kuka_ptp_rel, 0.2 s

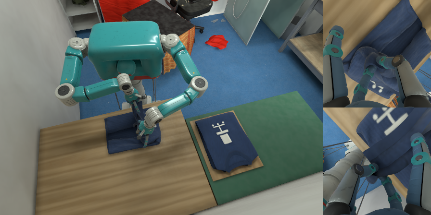R joints 85 23 -70 113 -94 84 1, 302 33 168, -3 15 -99, 26 -95 -16, 0, tips 0 -6 122, 76 0 122, 0 8 121, -75 0 122. L joints 75 39 -64 88 -91 72 -18, 512 68 149, 6 -37 -93, 19 -91 37, 0, tips 0 7 121, 75 0 122, 0 -6 122, -84 0 118. Torso joints 432. Base. Camera 913 153 1132, -50 4 -86, 7 100 0

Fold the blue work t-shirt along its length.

R: PTP_REL {A1 0.49, A2 -1.52, A3 -0.23, A4 -0.94, A5 -0.40, A6 -0.26, A7 -1.64}
R: GRIP(0.0)
L: PTP_REL {A1 -1.19, A2 2.95, A3 0.36, A4 2.97, A5 -0.29, A6 -0.39, A7 1.77}
SET_base({forward 0.0, left 1.9, turn_left -2.01})
